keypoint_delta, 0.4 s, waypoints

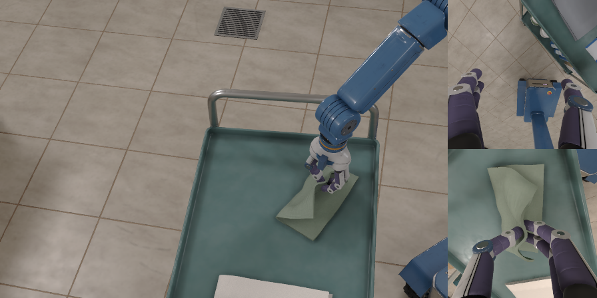R 130 1377 1037, -8 100 4, 83 9 -55, 0, tips 0 -8 143, 12 7 145, -12 7 145. L 349 1435 607, 0 100 0, -53 0 85, 126, tips 0 75 145, 12 -74 147, -12 -74 147. Camera 2261, -6 77 64, 100 7 0

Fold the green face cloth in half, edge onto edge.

R500501500496499502503500497t500506497i500496498m500496499 L500500500499500500499500500
